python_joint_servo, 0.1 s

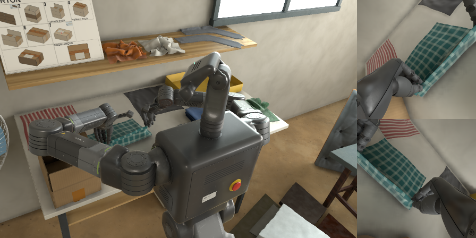R joints 70 32 -77 96 49 -72 49, 527 -86 885, -10 -2 -99, 96 27 -11, 0, tips 13 47 124, 21 55 127, 4 47 125, -13 47 122, -28 49 109. L joints 89 36 -105 98 57 -58 66, 519 125 870, -13 2 -99, -98 16 13, 0, tips 15 -38 126, 22 -51 126, 3 -50 126, -13 -47 122, -28 -49 109. Torso joints 305. Base. Camera -490 480 1805, 65 -47 -60, -52 -85 10
right.servo_j([1.219, 0.562, -1.339, 1.681, 0.855, -1.250, 0.855])
right.gripper.move(0.000)
right.move_thumb(0.013, 0.047, 0.124)
right.move_index(0.021, 0.055, 0.127)
right.move_middle(0.004, 0.047, 0.125)
right.move_ring(-0.013, 0.047, 0.122)
right.move_little(-0.028, 0.049, 0.109)
left.servo_j([1.550, 0.635, -1.835, 1.718, 0.995, -1.019, 1.145])
left.gripper.move(0.000)
left.move_thumb(0.015, -0.038, 0.126)
left.move_index(0.022, -0.051, 0.126)
left.move_middle(0.003, -0.050, 0.126)
left.move_ring(-0.013, -0.047, 0.122)
left.move_little(-0.028, -0.049, 0.109)
torso.move(0.305)
base.move(0.000, 0.000, 0.000)

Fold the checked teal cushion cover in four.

right.servo_j([1.240, 0.522, -1.331, 1.574, 0.904, -1.230, 0.764])
right.move_thumb(0.017, 0.062, 0.118)
right.move_index(0.020, 0.038, 0.120)
right.move_middle(0.005, 0.043, 0.122)
right.move_little(-0.028, 0.048, 0.109)
left.servo_j([1.547, 0.614, -1.825, 1.633, 1.054, -1.005, 1.073])
left.move_thumb(0.017, -0.062, 0.117)
left.move_index(0.020, -0.040, 0.121)
left.move_middle(0.004, -0.043, 0.123)
left.move_ring(-0.013, -0.048, 0.122)
